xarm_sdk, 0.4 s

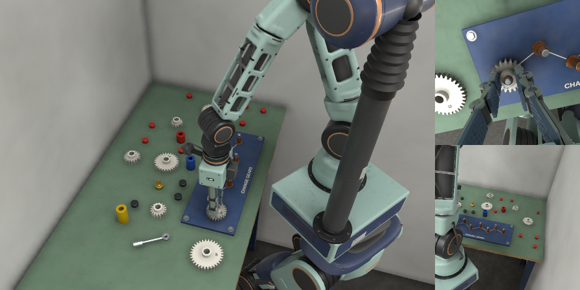R 188 271 51, -1 0 -100, 61 -79 0, 24. Camera -399 715 992, 57 -43 -70, -59 -81 2
arm.set_servo_cartesian([187.8, 271.5, 51.3, -179.9, 0.4, 37.7])
arm.set_gripper_position(147)

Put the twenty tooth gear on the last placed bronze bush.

arm.set_servo_cartesian([187.9, 271.6, 47.7, -179.9, 0.3, 37.8])
arm.set_gripper_position(0)
